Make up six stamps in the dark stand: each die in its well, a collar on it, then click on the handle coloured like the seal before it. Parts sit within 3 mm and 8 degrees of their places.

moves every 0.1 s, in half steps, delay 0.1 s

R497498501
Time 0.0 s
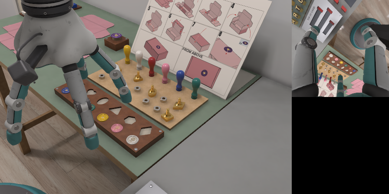C537 R472572335500600500447500585158t500410647i585472647m553573647r447573647l415472647e404439365

R503500509500502500500t500504500i496501500m498497500r502497500l504501500
R512502521500506500500t500507500i493502500m496494500r504494500l507502500
R529506541500514500500t500510500i491503500m494492500r506492500l509503500
R546508564500522500500t500510500i491503500m494492500r506492500l509503500
R558510580500526500500t500508500i490503500m494492500r506492500l510503500
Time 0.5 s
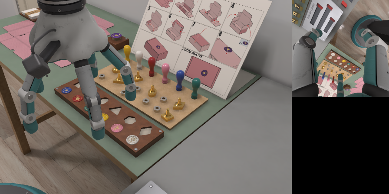C537 R476573341500600500454500589145t500419647i577475647m547565647r453565647l423475647e406439367

R560512587500528500500t500506500i490503500m494492500r506492500l510503500
R562512588501530498500t500505500i490504500m494491500r506491500l510504500
R562512588501530498500t500506500i490504500m494491500r506491500l510504500
R560510587501530498500t500507500i490504500m494491500r506491500l510504500
R560510587501528498500t500507500i489503500m493491500r507491500l510503500
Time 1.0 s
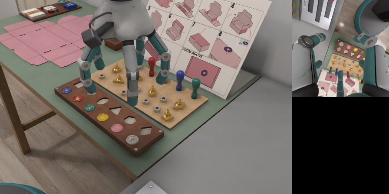C537 R493576364500600500479500598117t500430647i562480647m538552647r462552647l438480647e417445375

R560510585501528498500t500508500i489503500m493491500r507491500l511503500
R560512585503530499500t500508500i489503500m493491500r507491500l511503500
R560512585503530499500t500509500i489504500m493491500r507491500l511504500
R559510583500528500500t500508500i489504500m493491500r507491500l511504500
R547508568500522500500t500509500i489504500m493490500r507490500l511504500
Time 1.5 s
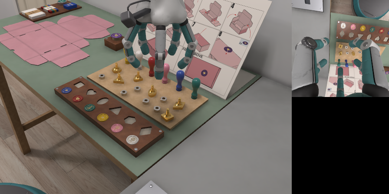C537 R510580387500600500506500600086t500443647i546485647m528539647r472539647l454485647e427455385

R531506546501516498500t500510500i489504500m493490500r507490500l511504500
R515502524t500511500i489503500m493490500r507490500l511503500
R504498508t500511499i489503499m493490499r507491499l512503499
Rt500511499i488504499m493490499r507491499l512503499
Rt500511500i488504500m493491500r507490500l512504500
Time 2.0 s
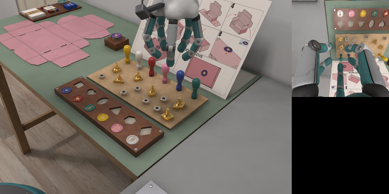C537 R517581396500600500515500599052t500459647i529490647m518525647r482525647l471490647e432461390

Rt500511500i489504500m493491500r507490500l511504500
Rt500511500i495502500m497496500r503496500l505502500
Rt500511500i495502500m497495500r503496500l505502500
R496496499t500511500i496501500m498497500r502497500l504501500
Rt500504500i497501499m499498499r502498499l503501499
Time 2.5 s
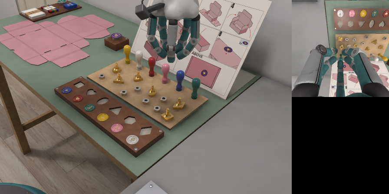C537 R517581396500600500515500599025t500476647i518494647m511515647r489516647l482494647e432461390

Rt500510495i483505491m490486491r510485491l517506491
Rt500502500i499500500m499499500r501499500l501500500
Rt500502499i498500499m499499499r501499499l502501499
Rt500510495i487505491m491488491r509488491l513505491
R498508499t500499501i504500501m502502501r498502501l496499501e502512501
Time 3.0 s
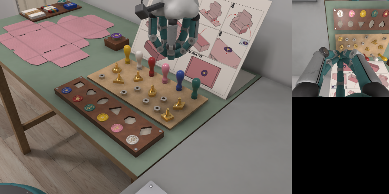C537 R517581396500600500515500599011t500484645i511496645m507510645r493510645l489496645e432461390

R498524499t500500501i500501500m499499500r501499500l500501500e502528501
R498540499t500498501i502500501m500501500r500501500l498500501e502542501
R498548499t500504498i495502497m496494496r504495496l505503497e504548499
R498548499t500500502i505499503m502503502r498503502l495499503e504548499
R498542499t500499502l495499503e502546501
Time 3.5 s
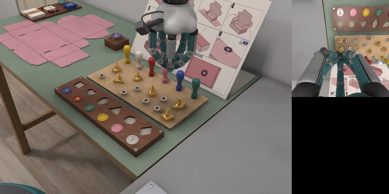C537 R517590396500600500515500599008t500485645i509496644m507509644r493509644l491496644e432468390

R498542499e502546501
R496540499e502544501
R498538499i501500500r499501500e500542500
R498530499l499500500e498540499
R498518499e498530499
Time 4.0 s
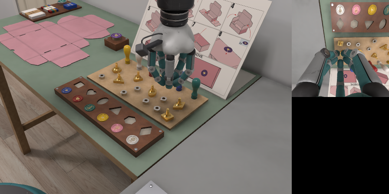C537 R517602396500600500515500599015t500484647i515495647m509512647r491513646l486495647e433480390

hold
R498498499
hold
hold
hold
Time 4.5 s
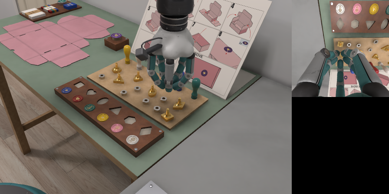C537 R517603396500600500515500599016t500484647i515495647m509512647r491513646l485495647e432483390

R498518499500504500500
R498540499502508501500
R498550499502510501500
R500546500500510500500
R498528499
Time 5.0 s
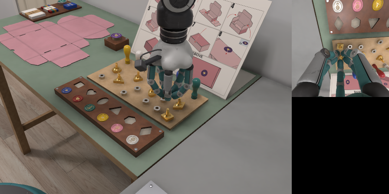C537 R517611396500600501521500598016t500484647i515495647m509512647r491513646l485495647e435487390

hold
hold
hold
R498530499
R500558500t500502500i498501500m499499500r501499500l502501500
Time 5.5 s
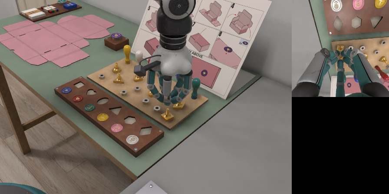C537 R517614396500600500522500598016t500484647i515495647m509512647r491513646l485495647e436489390

R498556499t500506500i495502500m497496500r503496500l505502500
R498534499
R498518499t500506500i495502500m497496500r503496500l505502500
R498508499t500506500i494502500m497495500r503496500l506502500
R498502499t500507499i493502500m496494500r504495499l507502500
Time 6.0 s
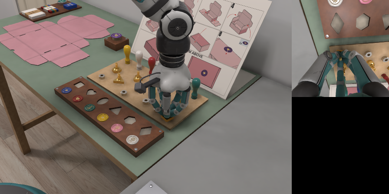C537 R517625396500600500522500598007t500489648i512497648m507510648r493510647l488497648e440496390

Rt500503498i492502501m496494501r505493501l508502501
Rt500505497i492502497m496494496r504495497l507502497
Rt500510494i488504490m492489490r507491491l512504490
Rt500514492i482506485m489485486r510486486l518506485
Rm489484486r510485487
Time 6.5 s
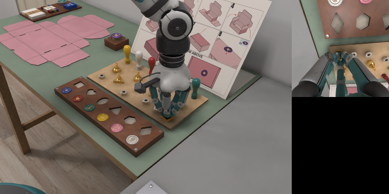C537 R517625396500600500522500598003t500492647i509497649m506508648r494509648l491498649e440496390

Rm489484488r510486489
R497494501m491486489l516504489
R495486503
R482472509
R463462517
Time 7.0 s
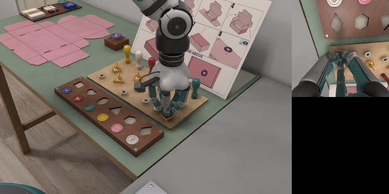C537 R516624396500600500522500598002t500492647i508498648m505507647r494509647l492499647e440495390

R437468532499496502500
R416482544501494504500
R406494549501494504500
R404496548501492504500
R406498549500492506500
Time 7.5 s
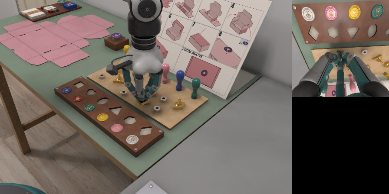C537 R497619407498600500518500598002t500492647i508498648m506508647r494509647l492499647e431483395

R406498549500492506500m489486489r510485489l518505488
R406498549500492506500
R407498547503492505500
R407498547503492505500
R407498547500492506500t500511494
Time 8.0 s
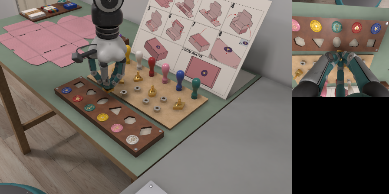C537 R472619420493600500511500599002t500493647i508498648m506508647r494509647l492499647e421474402

R409498546500492506500
R415500541503492505500
R437498532503494505500
R460498518
R482498509m488486489r509485489l518506487
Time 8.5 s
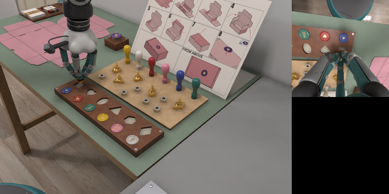C537 R452619431489599500504500600002t500492647i508498648m506508647r494509647l492499647e413468409

R494498500
R499498497
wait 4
Rl518507487
hold
R501498498
hold
hold
R499510496499502502500
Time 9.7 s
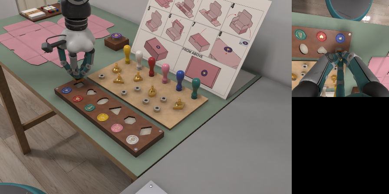C537 R451619432489599500504500600002t500493647i508498648m506508648r494509647l492499647e412468409

R500518494499506502500
R500516494t500510494l518508487
R501508496
R503504497
R507500498
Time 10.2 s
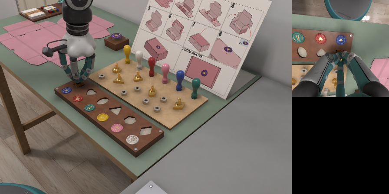C537 R451622431487599500507501600002t500493647i508498648m506508648r494509647l492499647e415470410

R504500499
R500502500
R498504499501500496500
R496504499501500490500t500507496i487504491m491489492r507488492l514506490
R494502498501500485500t500503499i495502498m497496498r503496498l505502497
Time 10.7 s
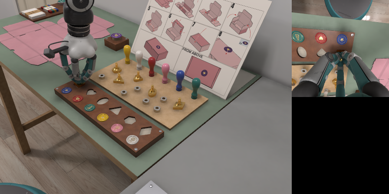C537 R451623431488599500507500600002t500493647i508498648m506508648r494508647l492499647e415471410

R494500498499500483500t500499500i501500500m500501500r500501500l499500500
R494500498500500487500
Rt500499499m500500499r499500499
Ri501500499m500500499r499500499l500500499
Rt500497499i503499499m502502499r498502499l497499499
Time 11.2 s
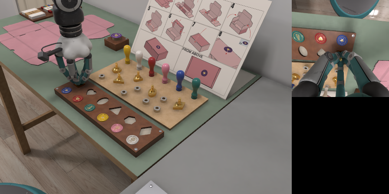C537 R451624431499600500507500600006t500491647i510497648m507510648r493510648l490498647e413469411

Rt500493499i507498499m504505499r496505499l494497499
Rt500493500i506498499m504506499l494497500
Rt500496500i503499499m502502499r499502500l497498500
Ri501499500
R501492498m499499500r501499500
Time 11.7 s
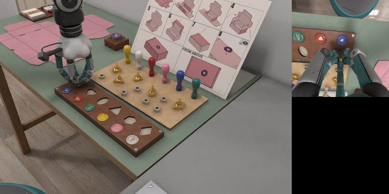C537 R450624431499600500507500600018t500484647i516495646m510515646r490514646l484496646e413469411

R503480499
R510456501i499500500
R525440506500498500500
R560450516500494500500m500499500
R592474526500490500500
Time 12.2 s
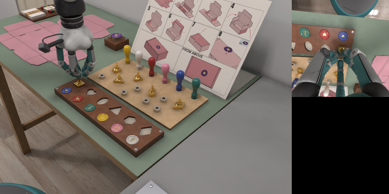C537 R453616432499600500506500600017t500484646i516495647m510514646r491513646l485496646e408465408

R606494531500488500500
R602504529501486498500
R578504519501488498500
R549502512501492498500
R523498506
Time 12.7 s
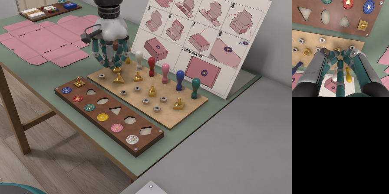C537 R478614439499600500496500600016t500484646i515495646m510513646r491513646l485496646e418473411

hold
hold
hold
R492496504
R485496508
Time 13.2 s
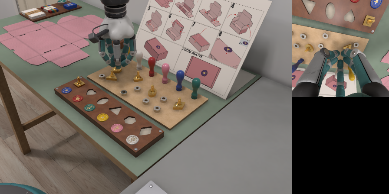C537 R481614440500600500494500600016t500484646i515495646m510513646r491513646l485496646e419475411

R473516517
R466538520
R474542515
R488532504t500501500i499501500m499499500r500499500l501500500
R496528499501500498500t500505500i496502500m497497500r502496500l504501500
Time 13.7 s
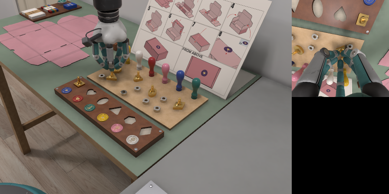C537 R475620444500600500494500600016t500484646i515495646m510513646r491513646l485496646e419477415

R499526497i495502500
R499518497t500505500i495501500m497496500r503496500l505501500
R501508498t500505500i495501500m497496500r503496500l505501500
R501504498t500505500i494502500m497496500r503496500l505501500
Rt500506499i493503501m496494500r504495499l506502499
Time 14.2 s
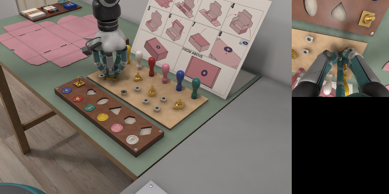C537 R475625444500600500494500600007t500489647i511496647m507510647r493510647l488496647e422480416

Rt500501499i499501499m499499499r501498499l508502501
Rt500505497i492503494m496494495r505494496l508502496
Rt500508495i488504491m493490492r507491493l511503492
Ri486504491r507491493
R498500499t500508495m492489492r507490493l511504491
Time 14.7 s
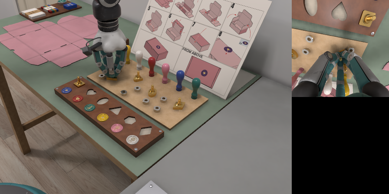C537 R475626444501600500494500600003t500491647i509497648m506508647r494508647l491497649e422480416

R499494497t500509495i485505491m492488492r508490493l512504492
R500486494t500510495i485506490m492488491r509489492l513505491
R502478473499506502500i484506490
R507472447497514501500t500508495i487505491m493489492r508491493l510504493
R512478420497526503500
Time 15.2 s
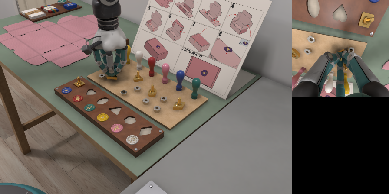C537 R475623442500600500496500600002t500492647i509497648m506508647r494508647l491498647e421478415

R516488402494538504500t500509495i485505491m492488492r508489492l512504493
R518492394492544506500t500510495i484506490m491486491r509488491l513505492
R518492394490548505500t500511494i482506488m490485489r510487490l514505491
R517492398491548503500
R515494404491544503500
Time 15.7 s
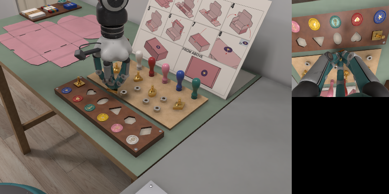C537 R479620417495600495530506595002t500492647i508497647m506508647r494508647l491498647e423476403

R511494428493532502500
R507496454496522501500
R503496478
R500498494
R498498499498500499500
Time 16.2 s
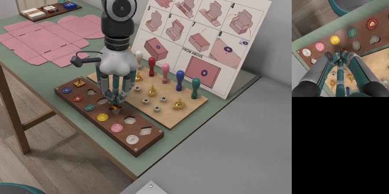C537 R481619401492599492554511584002t500492647i508497647m505508647r494508647l491498647e425476395

hold
hold
R500498500
hold
R498504499
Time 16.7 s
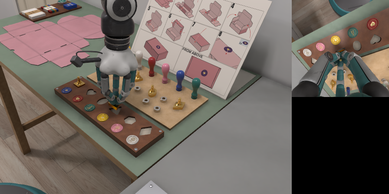C537 R482619401492599492554511584002t500492647i508497647m505508647r494508647l491498647e425476395

R496512499503504499500
R496516499
R498512499
R500506500i482507488r511487490l513506492
R503502503
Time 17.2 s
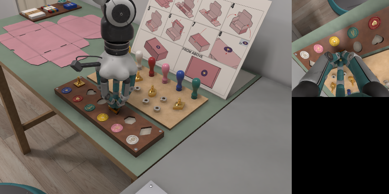C537 R481622401492599493555510583002t500492647i508497647m505508647r494508647l491498647e427477395

R503500503t501507496i487506491m493488492r508491493l508504495
R499502502t501507496
R498502499503502497500t501507496
R497504497506502494500t501507496i486506491m493488491
R496504494509500490500t500504498i493503496m496494496r504495497l504502498
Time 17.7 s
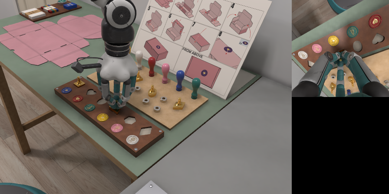C537 R482623401494600494556509582002t500491647i508497647m506508647r494508647l491498647e427478396

R494502494513498487500t500501500i500501500m500500501r500500501l500501500
R495500496512500489500t500499500i501500500m500501500r500501500l499500500
R497500497r500501500
Rt500499499i500500499m500500499r500501499l499500499
Ri501500499m501501499r499501499
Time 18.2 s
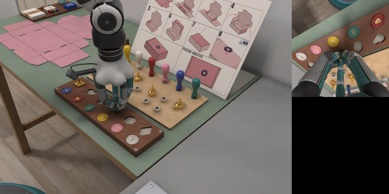C537 R481624401501600502556498583006t500490647i510497648m507509648r494510648l490497647e426476393

Rt500495499i505498499m503504499r497504499l495498499
Rt500493500i507498499m504505499r496505499l495498500
Rt500495500i505498500m503503500r497503500l496498500
Rt500498500i502499500m501501500r499501500
hold
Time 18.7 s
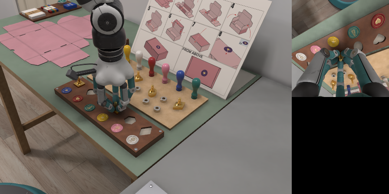C537 R481624401501600502556498583017t500484647i516495647m510513647r490514647l484495647e426476393

R497498501
hold
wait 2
R499492497
R498482499i499501500
R499460502
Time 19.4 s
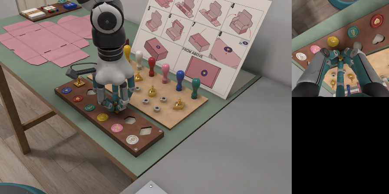C537 R481623401501600502556498583017t500484647i516495647m510513647r490514647l484495647e425476393

R503442511500498500500
R513440538500488500500
R522452566500476500500
R528474587500462500500
R531494592498452499500
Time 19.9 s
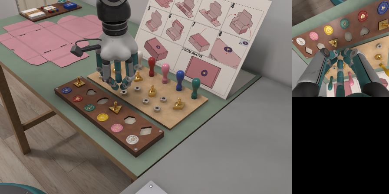C537 R485611411501600502546498589017t500484647i515495647m510513647r490514646l484495647e419470396

R530506594498444499500
R531510592500442500500
R530510588500444500500
R526508580500448500500
R520506561500462500500
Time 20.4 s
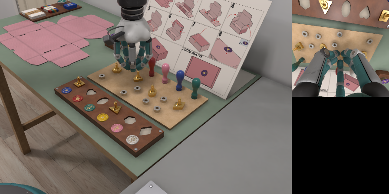C537 R493613435500600500496500600017t500484647i515495647m510513647r490514646l484495647e424478408

R513504538501476498500
R505500516503488499500
hold
hold
hold
